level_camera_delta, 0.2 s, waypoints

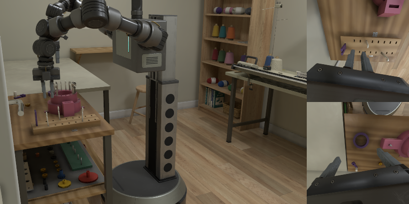R -604 311 1896, 0 100 0, 66 0 -75, 110. L -460 378 1341, 0 100 1, 96 0 27, 20. Base. Camera 531, 0 29 96, 100 -2 0

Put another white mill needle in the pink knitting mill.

R500500499 L506521456499484500500 B500500500
